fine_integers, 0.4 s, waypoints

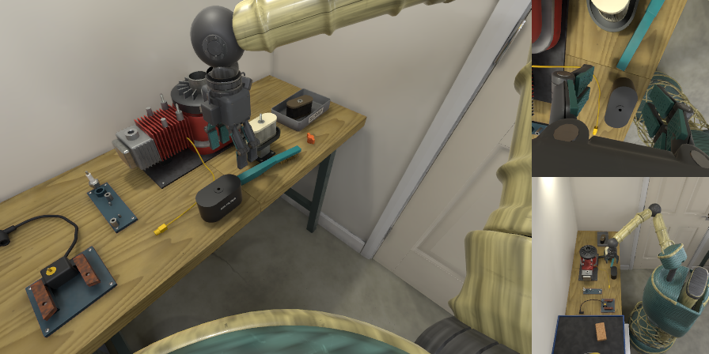R 576 -82 124, 0 -1 -100, -87 -49 0, 82. Base. Camera 127 -24 502, 66 -20 -72, -29 -96 0
57568,-8189,12445,27081,-15850,70,8187,0,0,0

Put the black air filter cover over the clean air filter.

52548,-3330,9950,27100,-15862,-38,8185,-2,0,-1
